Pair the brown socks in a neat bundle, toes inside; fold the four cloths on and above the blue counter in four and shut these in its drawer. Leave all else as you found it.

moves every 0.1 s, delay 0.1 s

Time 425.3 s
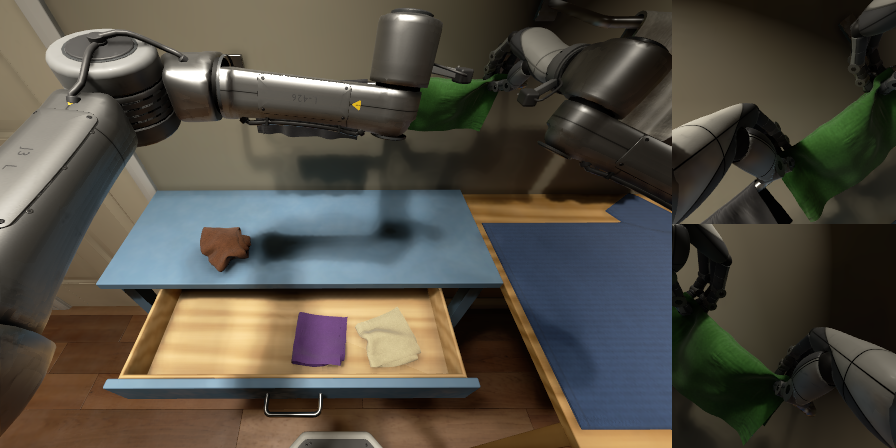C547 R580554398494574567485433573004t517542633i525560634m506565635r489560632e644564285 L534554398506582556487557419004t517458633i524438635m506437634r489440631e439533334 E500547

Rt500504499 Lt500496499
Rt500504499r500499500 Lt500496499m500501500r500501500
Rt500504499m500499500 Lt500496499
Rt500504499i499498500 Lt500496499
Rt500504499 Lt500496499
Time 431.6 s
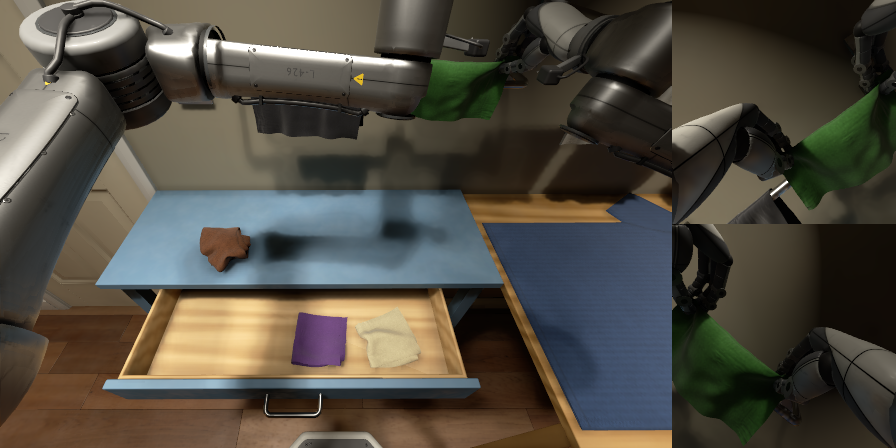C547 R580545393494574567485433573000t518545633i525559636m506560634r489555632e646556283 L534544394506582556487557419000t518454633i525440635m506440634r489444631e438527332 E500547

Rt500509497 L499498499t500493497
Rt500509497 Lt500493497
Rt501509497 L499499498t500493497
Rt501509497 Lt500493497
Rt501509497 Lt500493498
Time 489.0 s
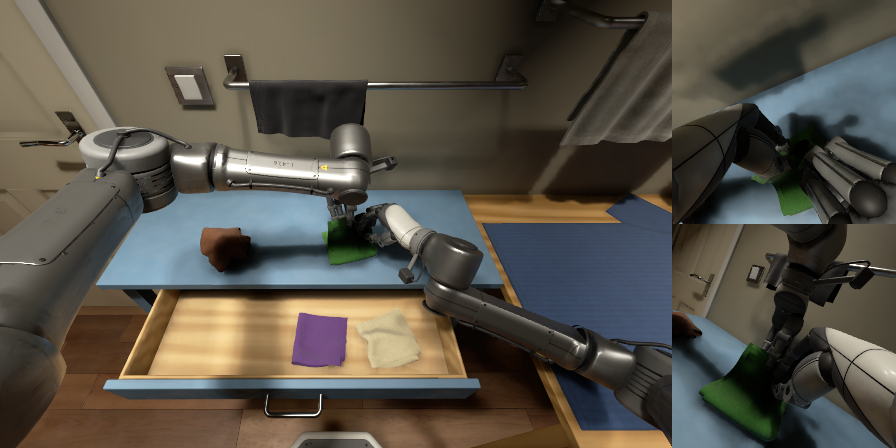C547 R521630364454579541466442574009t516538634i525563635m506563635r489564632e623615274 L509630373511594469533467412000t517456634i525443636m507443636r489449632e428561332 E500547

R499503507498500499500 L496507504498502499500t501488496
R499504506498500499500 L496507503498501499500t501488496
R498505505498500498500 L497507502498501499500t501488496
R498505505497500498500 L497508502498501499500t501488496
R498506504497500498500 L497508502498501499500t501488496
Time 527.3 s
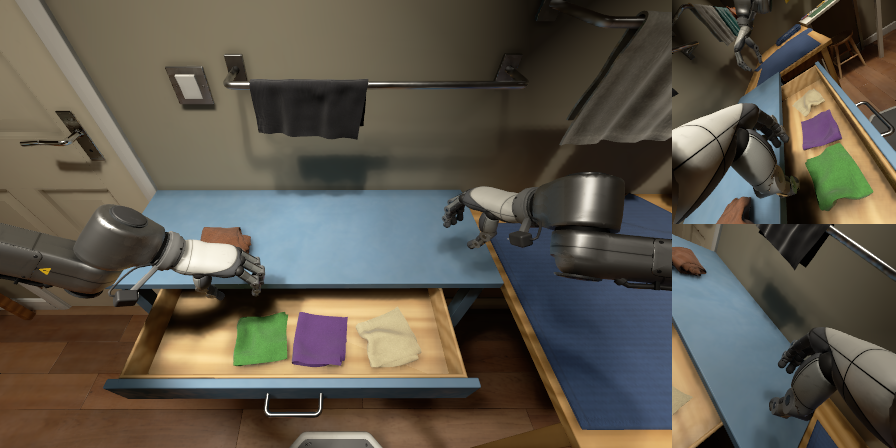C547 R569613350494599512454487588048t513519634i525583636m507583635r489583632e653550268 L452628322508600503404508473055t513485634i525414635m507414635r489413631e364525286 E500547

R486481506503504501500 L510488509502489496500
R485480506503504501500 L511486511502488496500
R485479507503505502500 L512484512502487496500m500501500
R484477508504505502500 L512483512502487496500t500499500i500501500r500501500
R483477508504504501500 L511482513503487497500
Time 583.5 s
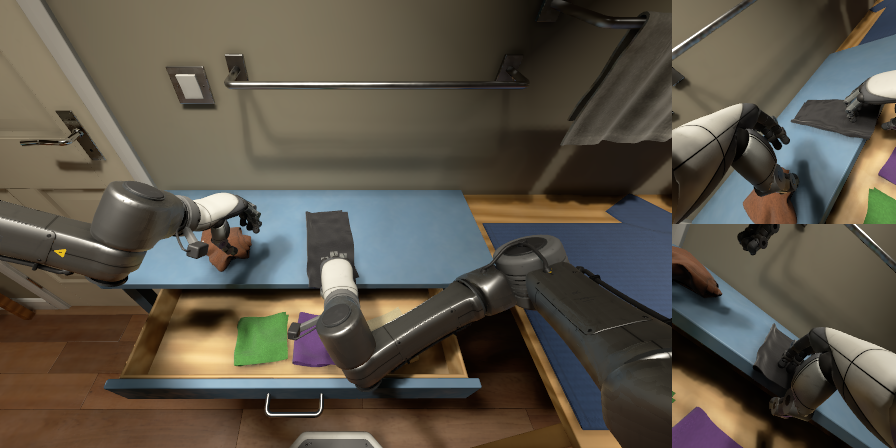C547 R499647339497592540494460592047t514520634i525582636m507583635r489583632e587601316 L453614345507599513455514412047t513481634i525418635m507418635r489417631e367523289 E500547

R500499501503500500500t500503500i500495500m500494500r500495500
R500498500503500500500t500502500i500496500m500496500r500494500
R501498499502500500500t500503500i500495500m500495500r500494500
R501499497504500501500t500503500i500495500m500496500r500495500
R501499495506500501500t500503500i500495500m500496500r500495500
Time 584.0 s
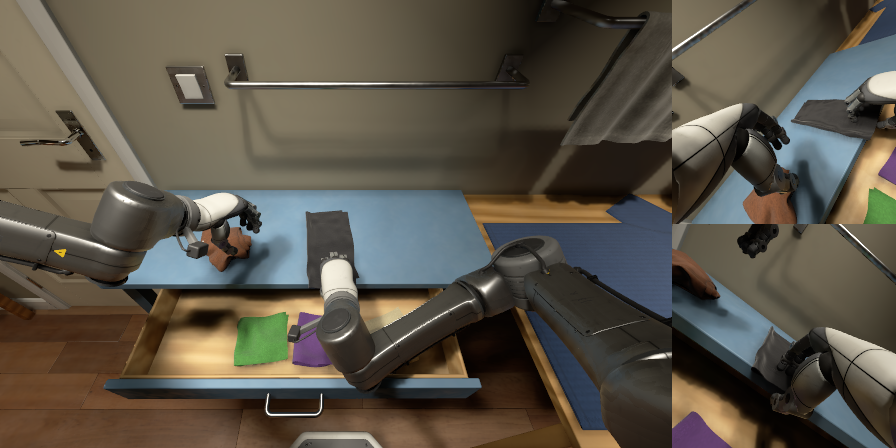C547 R499646339497590544494456589035t514525634i525575635m507577635r489574632e586601316 L453614345507599513455514412047t513481634i525418635m507418635r489417631e367524289 E500547

R501500495507500500500t500503500i500495500m500495500
R501501495507500500500t501504500i500495500m500496500r500496500
R500500496505500501500i500495500m500496500
R500499496503500501500t501504500i500495500m500495500r500496500
R501498496i500495499m500495500r500496500e497499501
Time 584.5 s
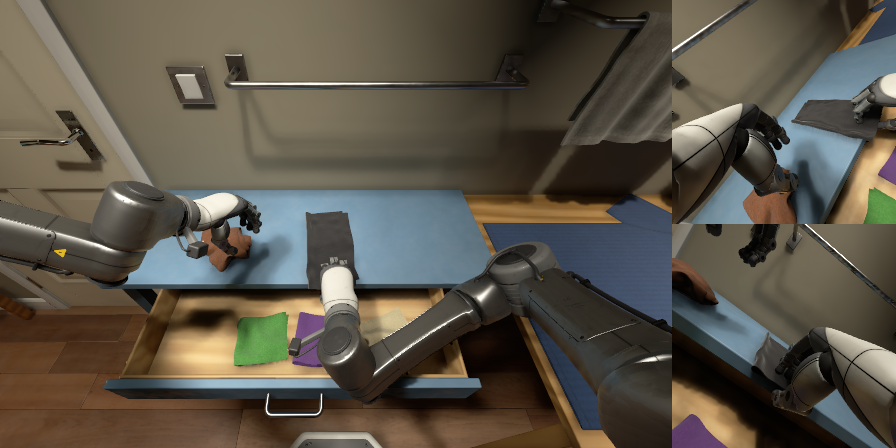C547 R499646338496584554495446584024t515530634i525569636m507570635r489568632e585604314 L453614345507599513455514412047t513481634i525418635m507418635r489417631e367523289 E500547

R501498496t501504500i500494499m500495500r500496500
R501498496t501507501i500495500m500495500r500496499
R501498497t500503500m500495500
Rt501504500
Ri499498499m500499499r500498500
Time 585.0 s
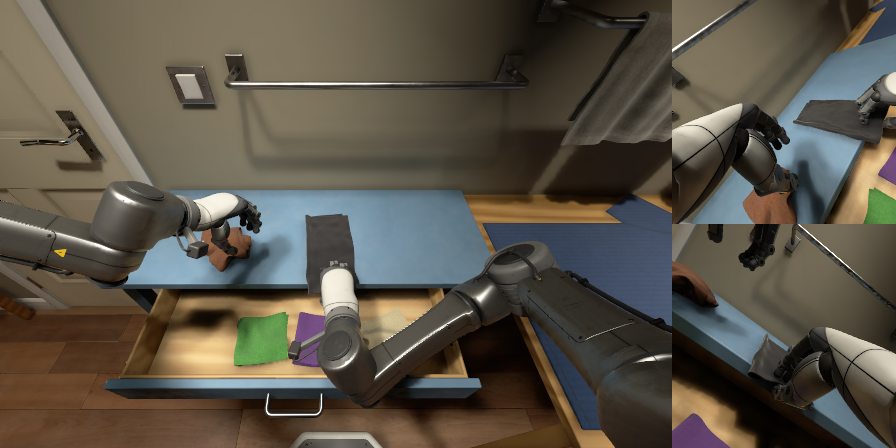C547 R499645336496584554495446584011t516536634i525563636m507564636r489562631e584604315 L453614345507599513455514412047t513481634i525418635m507418635r489417631e367523289 E500547

Rt501507499i499496499m500498499r500495500
Rt501510497i499493498m500496498
Rt501510497
Rt500508497i499493498r500498500
Rt500506498
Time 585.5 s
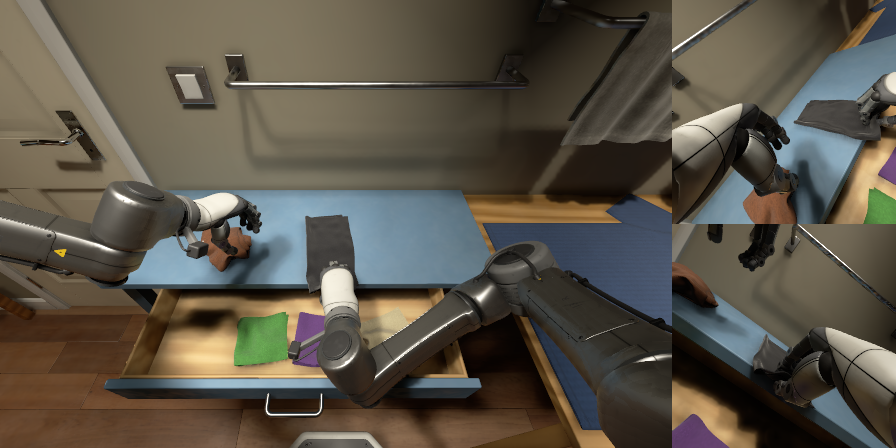C547 R499645336496584554495445584001t518544633i525560636m507561634r489557631e584604315 L453614345507599513455514412047t513481634i525418635m507418635r489417631e367523289 E500547

Rt500506498m499497500
Rt500506498
Rt500506498m500497499r500499500
Rt500507498
R501501499t500507498i499493498
Rt500507498
Rt500507497r500499500
Rt500507497i499492497m500497499
Rt500507497
R500498498499500499500t500507498r500499500
R500495498497500499500t500508498
R500492498496500500500t500507498
R501488498495500500500t500507498
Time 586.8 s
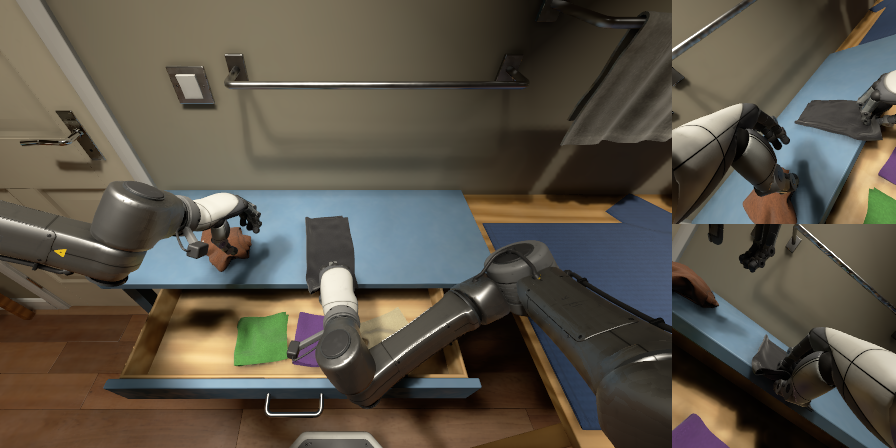C547 R499644336497585553494447585000t518544633i526559635m507560634r489555631e584603315 L453614345507599513455514412047t513481634i525418635m507418635r489417631e367523289 E500547

R501486498495500500500t500507498
R501486498494500500500t500507498e502491505
R501486499494500500500t500507497r500499500e501489506
R501486500494500499500t500507497m499497499
R501487500494500499500t500507497
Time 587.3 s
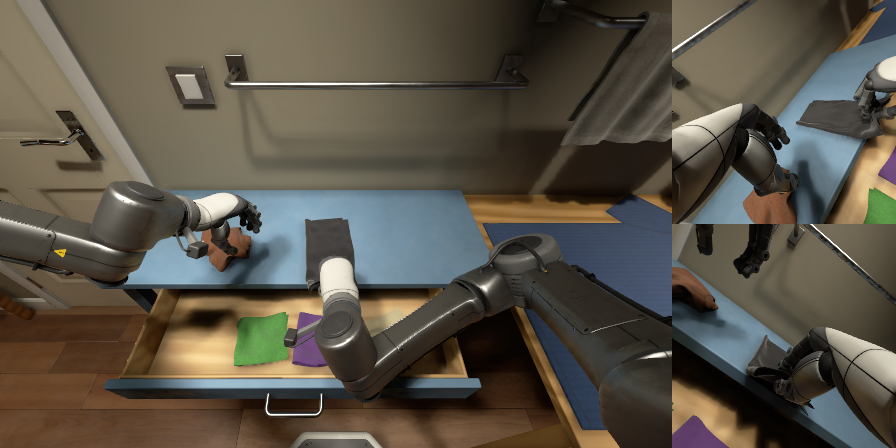C547 R499638335497590544494456590000t518544633i526559635m507559634r489554631e585600317 L453614345507599513455514412047t513481634i525418635m507418635r489417631e367524289 E500547

R500487500494500500500t500508498
R500487501494500500500t500508498
R500487502494500500500t500508498
R501488503494501500500t500508497
R501488503493500500500t500508497
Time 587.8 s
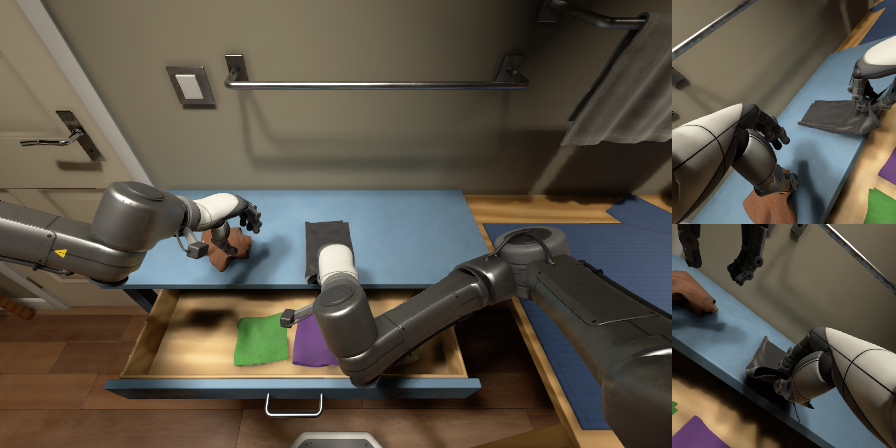C547 R498632336498594533494467594000t518544633i526559635m506559634r489554631e586597319 L453614345507599513455514412047t513481634i525418635m507418635r489417631e367524289 E500547

R501489503493500499500t500508497
R500490504494500499500t500508497e501490505
R500492505494500500500t500508497e502490505
R500493507493500500500t500508497
R501493509492500500500t500508497
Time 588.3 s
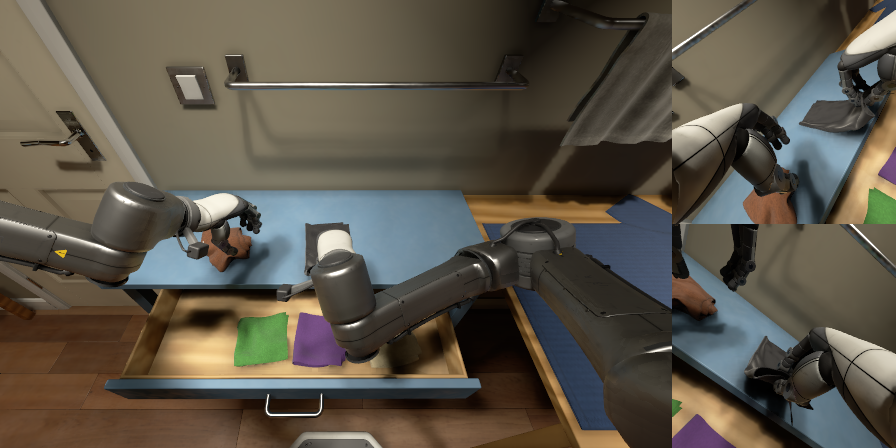C547 R498627338499598521494479598000t518544633i526559635m506559634r489554631e586593321 L453615345507599513455514412047t513481634i525418635m507418635r489417631e367524289 E500547

R500493511492500500500t500508497
R500494513492500500500t500508497
R500494513492500500500t500508498i498493498
R501494513492500499500t500508498
R501495512493500499500t500508497
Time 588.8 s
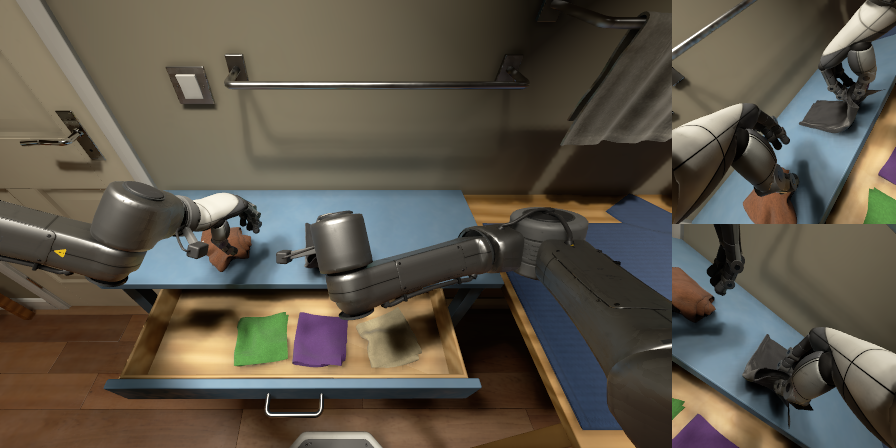C547 R498624343499600506494494600000t517544633i525559635m506558634r489554631e587589322 L453614345507599513455514412047t513481634i525418635m507418635r489417631e367524289 E500547

R501496510495500500500t501509497i498492497r500499500
R501497508496500501500t501509497
Rt501509497
Rt501509497i499492497m500498500
Rt501509497
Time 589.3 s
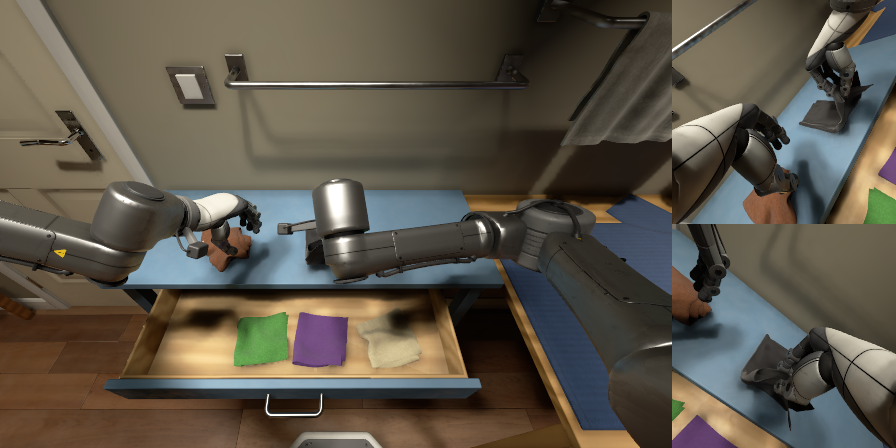C547 R498623348500600496494503600000t517544634i525559636m506558634r489553631e588586323 L453614345507599513455514412047t513481634i525418635m507418635r489417631e367524289 E500547

R500499499t501509497
Rt501509497m500498499
Rt501509497
Rt501509497
Rt501509497
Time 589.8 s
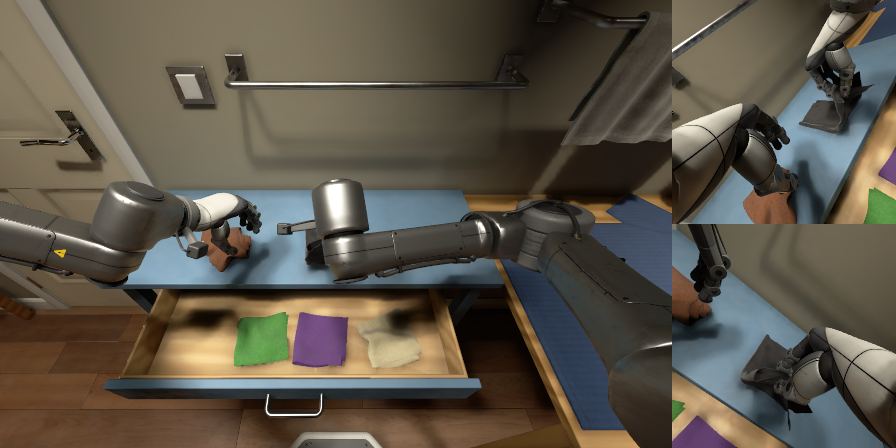C547 R498623348500600497494503600000t517543634i525558636m506558635r489553631e588586323 L453614345507599513455514412047t513481634i525418635m507418635r489417631e367524289 E500547

Rt501509497
Rt501509497
R501500501499500500500t501509497e501495502
R501500504498499500500t501509497e501494502
R501500508497499500500t501509497
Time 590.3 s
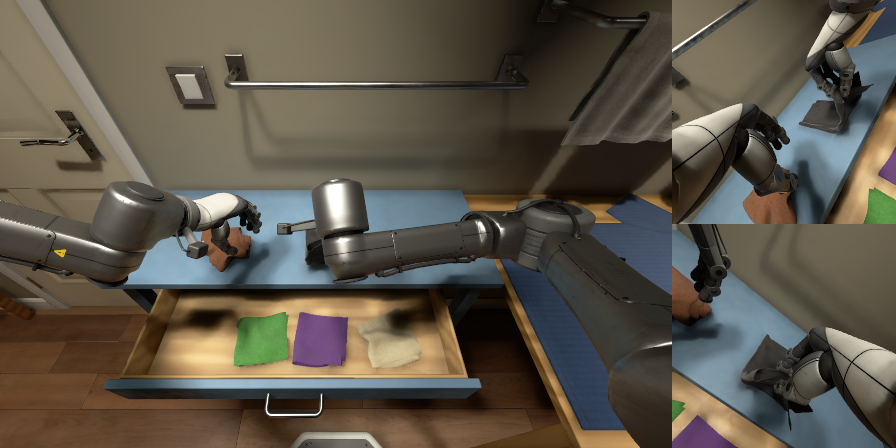C547 R498623348500600496494504600000t517543634i525558636m506557635r489553631e588585324 L453614345507599513455514412047t513481634i525418635m507418635r489417631e367524289 E500547

R501501511496498500500t501509497
R501502513496498500500t501509497
R501502514495498499500t501509497
R500502514495498499500t501509497
R500502514495498500500t501509497
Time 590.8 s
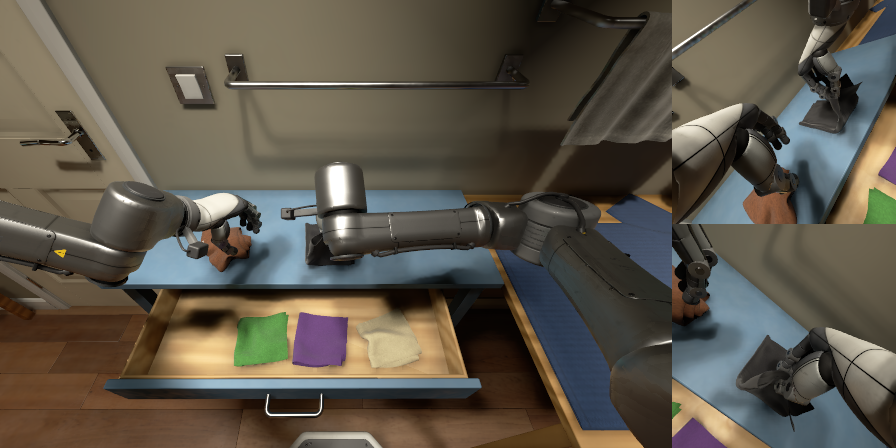C547 R498624354501599489491512599000t517543634i525558636m506557635r489553631e588583325 L453614345507599513455514412047t513481634i525418635m507418635r489417631e367524289 E500547

R500502514495498500500t501509497
R501503513495498500500t501509497
R500503512495498500500t501509497
R501504511496498500500t501509497
R500505511496498500500t501509497
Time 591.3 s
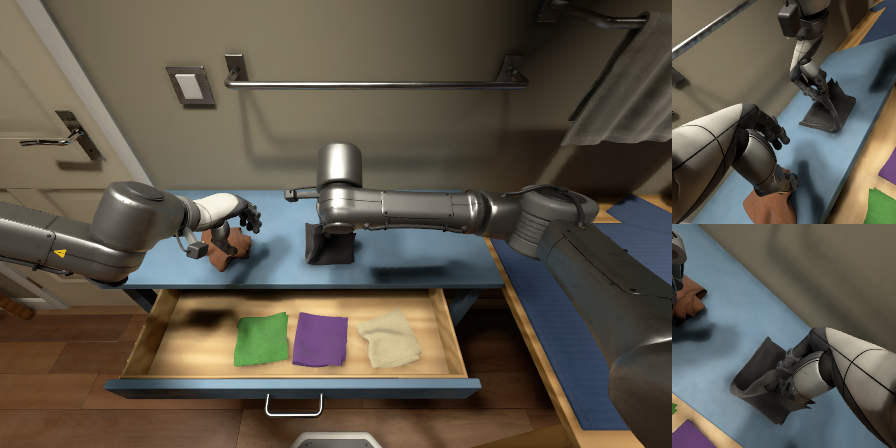C547 R497626361503598479487522597000t517543634i525558636m506557635r489553631e586581326 L453614345507599513455514412047t513481634i525418635m507418635r489417631e367524289 E500547

R500506511495498499500t501509497
R500506511495498499500t501509497
R500506511496498500500t501509497
R500506510496498500500t501509497
R500506509496498499500t501509497e492495503
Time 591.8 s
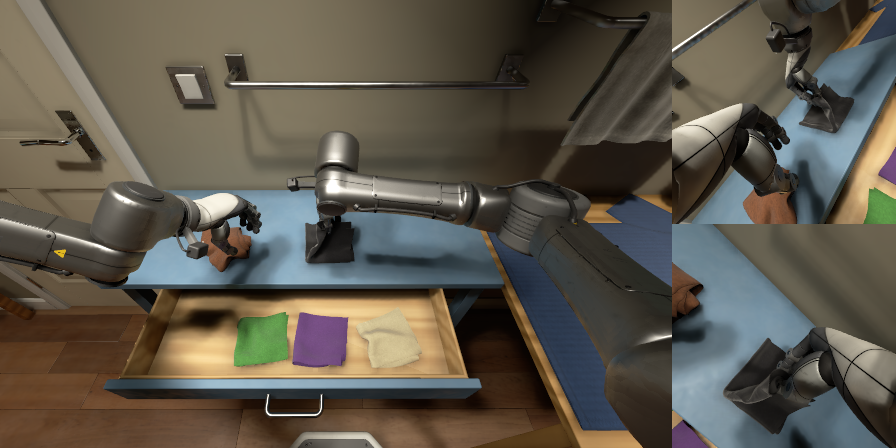C547 R497630367505595470484530594000t517543634i525558636m506557635r489553631e583580327 L453614345507599513455514412047t513481634i525418635m507418635r489417631e367524289 E500547

R500505507497498499500t501509497
R500504505t501509497
R500502502499499500500t501509497
R501500500t501509497
Rt501509497
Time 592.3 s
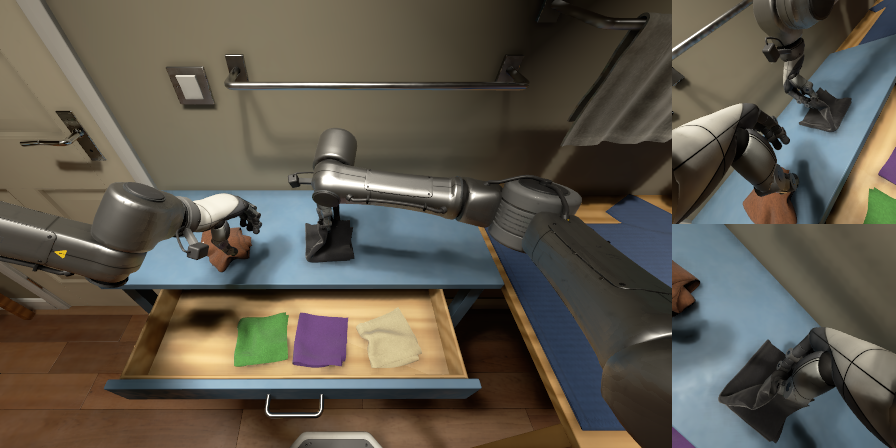C547 R496633371507593465481536591000t517543634i525558636m506557635r489553631e580579328 L453615345507599513455514412047t513481634i525418635m507418635r489417631e367524289 E500547

Rt501509497
Rt501509497 Lt500499500r500501500
R501498498501501500500t501509497 L502499497t500497500i500501500r500502500
R501496496502502501500t501509497 L504499495502499500500t500499500i500499500r500501500
R500493493503503501500t501509497 L506500493503498499500t500498500i500503500m500503500r500502500
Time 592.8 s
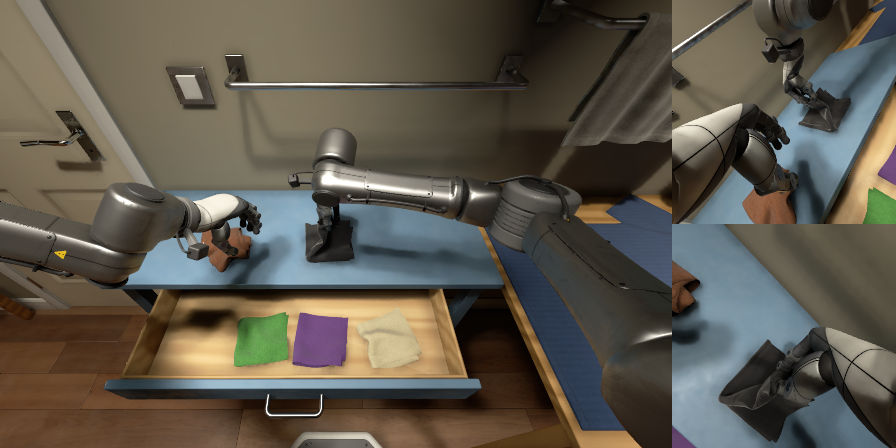C547 R496632371507594466482535592000t517543634i525558636m506557635r489553631e580579328 L453615345507599513455515412045t514479634i525418635m507418635r489418631e367524289 E500547

R500492492503504501500t501509497 L508501491504498499500t500496499i500502500m500501500r500503500
R499491491504504501500t501509497 L509502490505498499500t500499500i500499500r500501500
R500491490504505500500t501509497 L510501489506498498500t500498500i500501500m500502500r500503500
R500490489505505500500t501509497 L511502489506498497500t500501500i500500501m500500501r500503500
R499490489505505501500t501509497 L512503488506498497500t500496499i500503500m500501500r500504500
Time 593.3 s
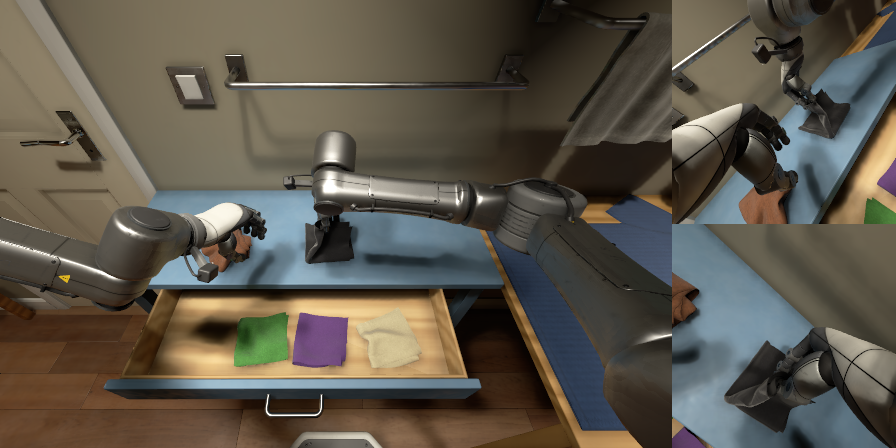C547 R496628367503596472489528595000t517543634i525558636m506557635r489553631e582580327 L457615341508597522459524412041t514477634i525420635m507420635r489421631e366530291 E500547

R499492490504505501500t501509497 L513503489506497497500t500499500i500501500m500502500r500501500e510508517
R500493491503504500500t501509497 L513503490507497497500t500497501i500504500m500506500r500502500e521496526
R500494491503504500500t501509497 L513503491507498497500t500498501i500505500m500505500r500502500e525493528
R500494492503504500500t501509497 L513503492506498497500t501496500i500505500m500505500r500503500e525497527
R499495491502504499500t501509497 L513503493506499497500t500498500i500501500m500501500r500503500e520507522
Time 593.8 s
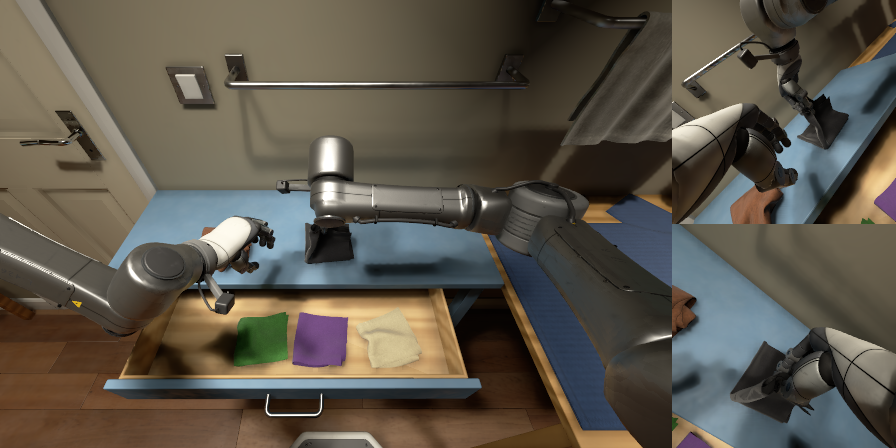C547 R495624363500598479497521598000t517543634i525558636m506557635r489553631e583580327 L464617336513593534465537414032t515474634i525425635m507425635r489425631e373533300 E500547

R499495491502504499500t501509497 L513504494506499497500t500494499i500503500m500502500r500503500e511519516
R498495491503504500500t501509497 L513505496506499497500t500499500i500502500m500502500e508527512
R499496492503505500500t501509497 L513505498506499496500t500499500i500501500m500501500r500503500e505528509
R500496492502505500500t501509497 L514507498506500494500t500495499i500503499m500502499e502533505
R500496492502504500500t501509497 L515509498506500493500t500499500i500502500m500502500e500540500
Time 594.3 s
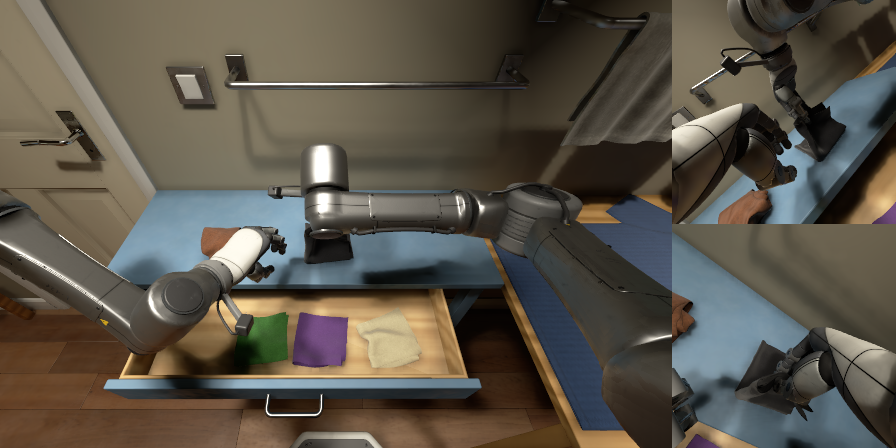C547 R494623359499599484505516599000t517543634i525558636m506558635r489553631e581581327 L470619335518588544469548418026t515470634i525428635m507428635r489430631e379543309 E500547

R499496492502504500500t501509497 L516510498506500493500r500502500e500541499
R499496492502504500500t501509497 L515511499506500493500t500498500i500501500m500501500r500503500e501542496
R499496493502504499500t501509497e496496502 L515510500506500492500t500499500m500502500r500502500e503537497
R500497493502503499500t501509497e498492504 L515511499506500492500t501496500i500505500m500505500r500502500e507531500
R500497494502503500500t501509497e499490504 L515510499505501492500i500504500r500502500e510525502
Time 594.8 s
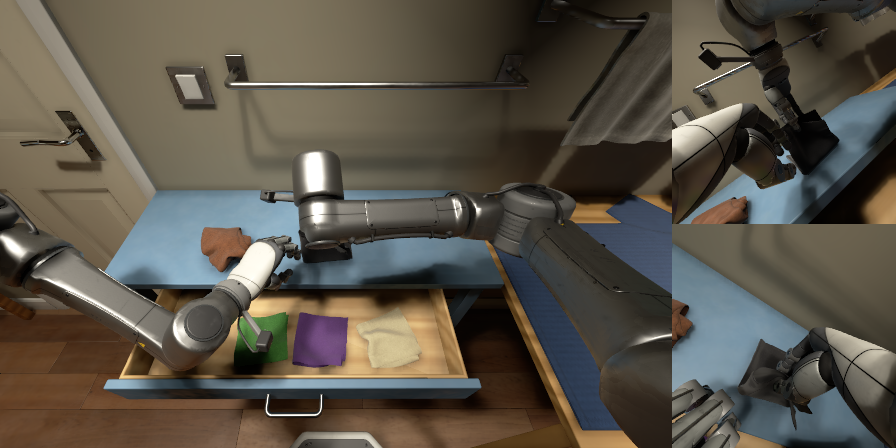C547 R493621356499599488512512598000t517543634i525558636m506558635r489553631e579581327 L479625335530579553477560424020t516467634i524431635m507431635r489433631e380564308 E500547

R501498495501503500500t501509497e499490503 L514510499505501493500t500497500i500504500m500504500r500502500e509521503
R500498496501502500500t501509497e499490503 L511508500504500494500t500501500i501500500m500501500r500502500
R500498496t501509497e499490503 L508506500503500495500t500497499i500502499m500501499
R501499497500501500500t501509497e500493502 L505504499t500499500i500501500m500501500
R501499498t501509497 L503501499501500499500t500501500i500499500
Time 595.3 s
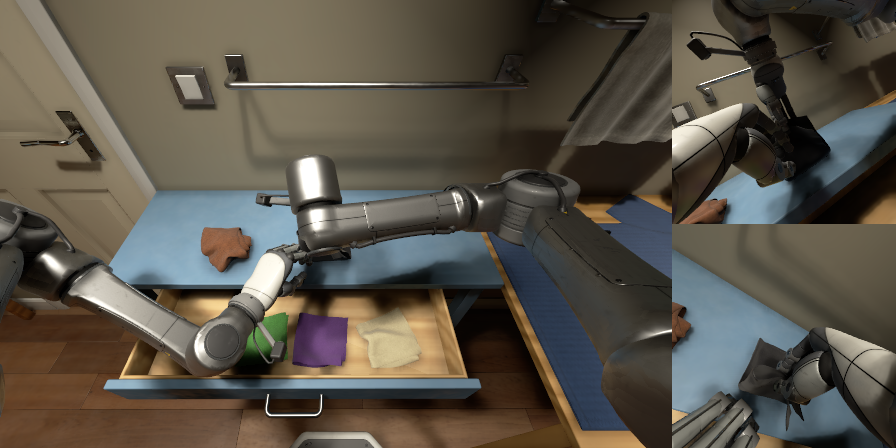C547 R493621354498599490516510598000t517543634i525558636m506558635r489553631e579576329 L484629336538572558483568428011t516463633i525435635m506436635r489436631e385575309 E500547

Rt501509497 Lt500497499i500501500m500501500
Rt501509497 Lt500492498i499505499m500503499
Rt501509497 Lt501490498
Rt501509497 Lt500493498i499504499
Rt501509497 Lt499506502i501498501m500498501
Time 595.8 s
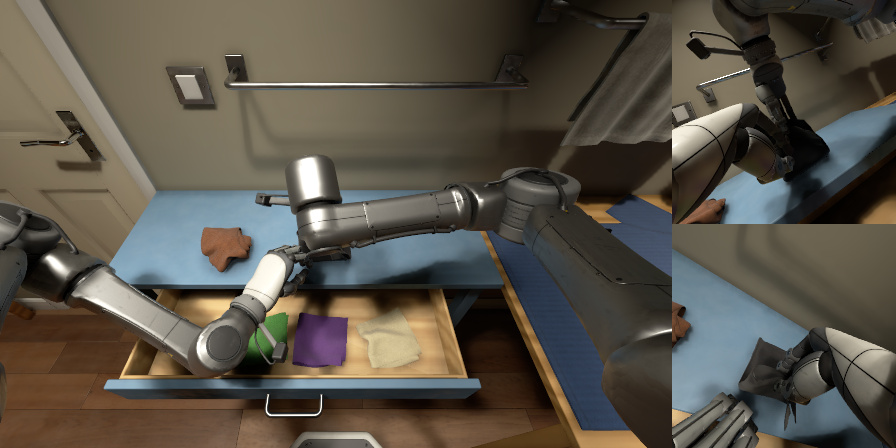C547 R493621354498599490516511598000t517543634i525558636m506558635r489553631e579575329 L485629336539571559484568429000t518455632i524440634m506439634r489436631e385576309 E500547

Rt501509497 Lt499506502i501497501m500499501
R501499499500499500500t501509497 L501499501t499506502m500498500
R502499500500497500500t501509497 L502499504m500499500
R503499501499496500500t501509497 L503499507
R504500502499495501500t501509497 L504499509
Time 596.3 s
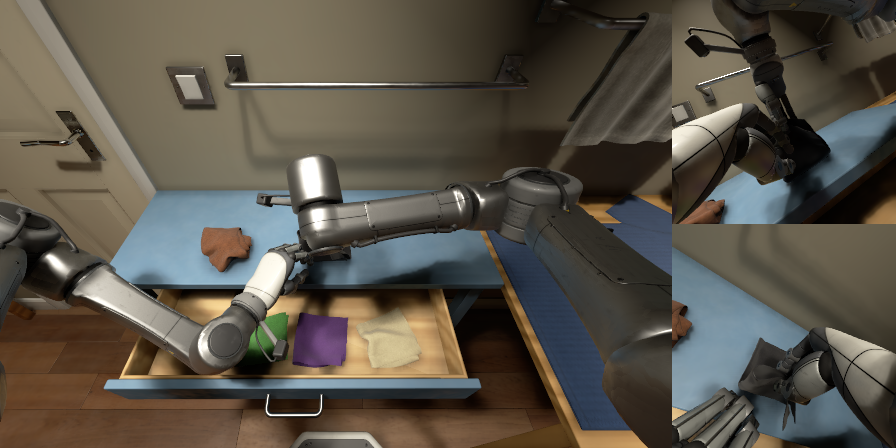C547 R493621354499599489514511598000t517543634i525558636m506558635r489553631e579575329 L485629337539571559483568429008t517461634i525437635m507437635r489436631e385575309 E500547

R505500502498494501500t501509497 L504499511
R505500503498494500500t501509497 L504500512
R504500503498494500500t501509497 L503499512e503493505
R503500503498494501500t501509497 L502499511e503493505
R504501504498495501500t501509497 L501499510e503494504
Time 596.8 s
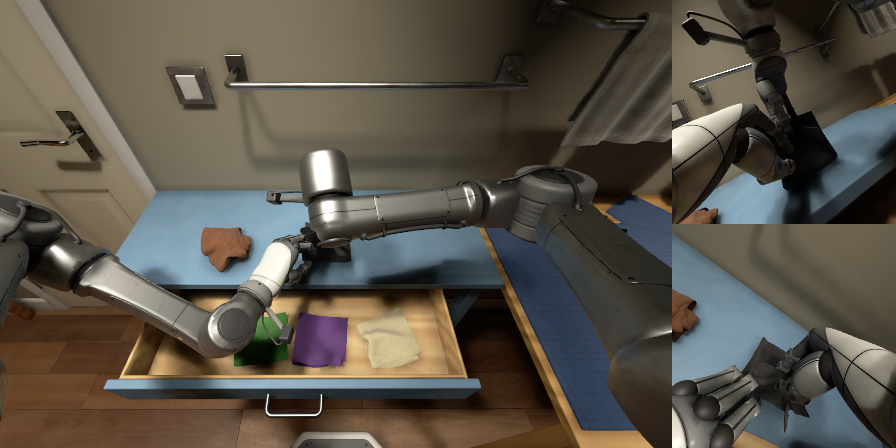C547 R495621355500599485503515599000t517543634i525558636m506558635r489553631e583574329 L486629344539571559483568429009t517462634i525437635m507437635r489436631e386574311 E500547

R503502505498496500500t501509497 L501499509
R502502506498496500500t501509497 L501499509499500500500
R502502507498496500500t501509497 L500499509498500501500
R502503507497496500500t501509497 L500498509498500501500
R503504508497496500500t501509497 L501498509498500501500
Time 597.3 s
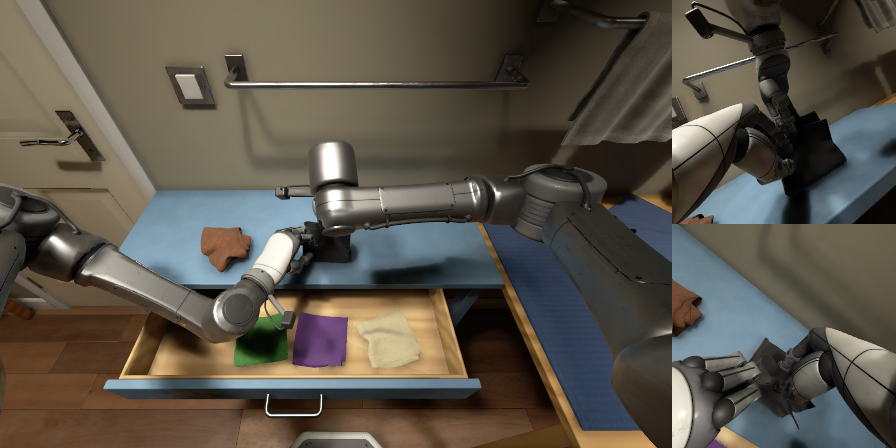C547 R496622359501598481495519598000t517543634i525558636m506558635r489553631e585573328 L486629349538572557483566427009t517462634i525437635m507437635r489436631e387570312 E500547

R502505509498496500500t501509497 L501498509498500500500
R502505509498497500500t501509497 L500498508498500500500
R501504508498497500500t501509497 L500498507498500501500e502490504
R501503507498498500500t501509497 L500498506497500501500
R501503506498498500500t501509497 L501498505
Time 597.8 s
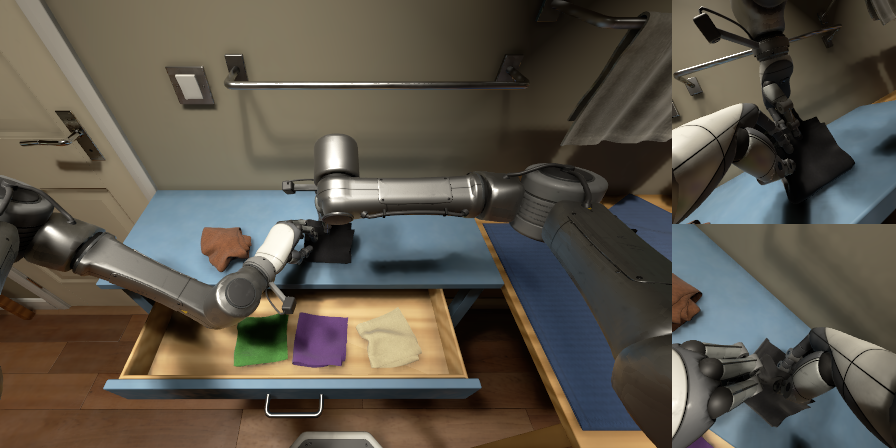C547 R497625364503597476489524597000t517543634i525558636m506558635r489553631e586573328 L486629354538575554482563425009t517462634i525437635m507437635r489436631e387567313 E500547

R502502505t501509497 L500498503499500501500
R501501502499499500500t501509497 L500499502499500501500
Rt501509497
R500499499t501509497
Rt501509497
Rt501509497
Rt501509497
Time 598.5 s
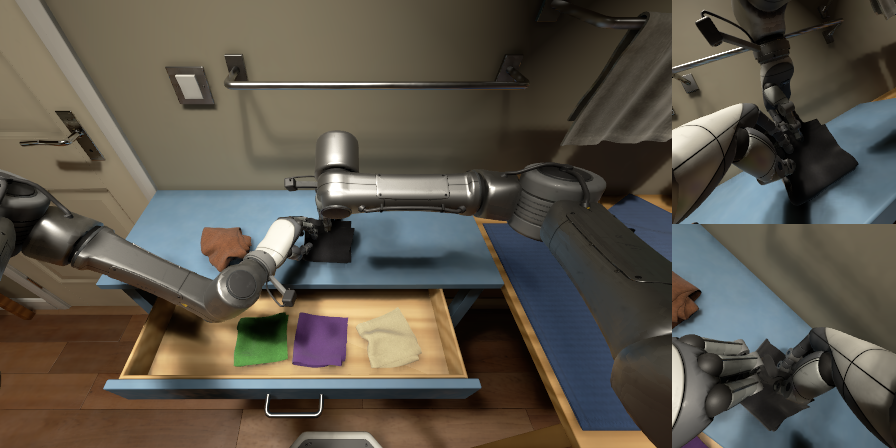C547 R497626366503597474487526596000t517543634i525558636m506558635r489553631e585573329 L486629356537577553482561423009t517462634i525437635m507437635r489436631e387565313 E500547

Rt501509497
Rt501509497 L502498499
Rt501509497
Rt501509497
Rt501509497
Rt501509497
R501500500t501509497
R501501502t501509497 L500500501
R501502504499500500500t501509497 L500501503499500500500
R500504506498500500500t501509497 L500501505498500500500
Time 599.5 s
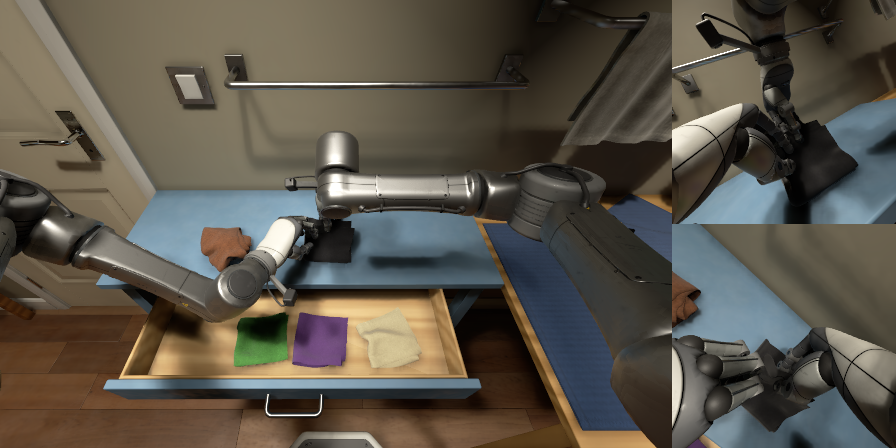C547 R497627366503597474487526596000t517543634i525558636m506558635r489553631e585573329 L486629356537577553482561423009t517462634i525437635m507437635r489436631e387565313 E500547

R500505507497499500500t501509497 L500501506
R500506508497499500500t501509497 L499502507498500501500
R501506508497499500500t501509497 L499502507497500501500
R501506509497500499500t501509497e492497503 L499502508497500501500e503492503
R501506508497500499500t501509497 L499503508497500501500
